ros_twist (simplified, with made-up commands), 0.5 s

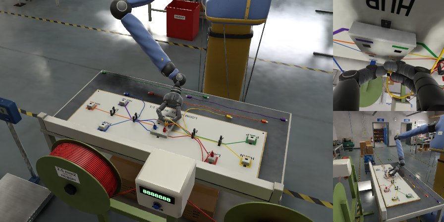R 766 -364 71, 80 -18 -57, 16 98 -9, 0, tips 0 -13 161, 15 -2 157, -15 16 162. Base. Camera 1975 -196 1184, -76 -11 -64, -13 99 0

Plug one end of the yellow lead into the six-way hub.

twist: {linear: {x: -0.007, y: 0.007, z: -0.003}, angular: {x: -0.18, y: -0.15, z: 0.01}}
gripper: {position: 0.000}
thumb: {thumb_x: 0.000, thumb_y: 0.006, thumb_z: -0.004}
index: {index_x: 0.000, index_y: -0.002, index_z: -0.002}
middle: {middle_x: 0.000, middle_y: -0.005, middle_z: -0.003}
cmd_vel: {linear: {x: 0.000, y: 0.000}, angular: {z: 0.002}}
